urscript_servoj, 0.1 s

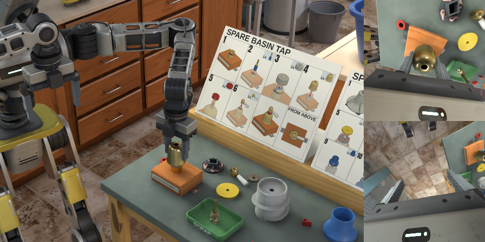R joints 121 16 -85 98 -59 98 -95, 341 -6 341, 0 0 -100, 0 100 0, 110. L joints 91 69 -98 111 88 -83 -30, 400 316 106, 1 0 -100, 95 31 0, 50. Torso joints 394. Base. Camera 1459 -408 1052, -69 48 -55, 57 82 0
servoj([2.1085, 0.2874, -1.4915, 1.7091, -1.0230, 1.7130, -1.6582]) # right
rq_move(0) # right
servoj([1.5913, 1.2095, -1.7065, 1.9452, 1.5324, -1.4548, -0.5228]) # left
rq_move(138) # left
set_torso([0.394])
set_base([0.000, 0.000, 0.0000])

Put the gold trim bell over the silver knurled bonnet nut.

servoj([1.5535, 1.2034, -1.7162, 1.9373, 1.5039, -1.4192, -0.3732]) # left
rq_move(161) # left
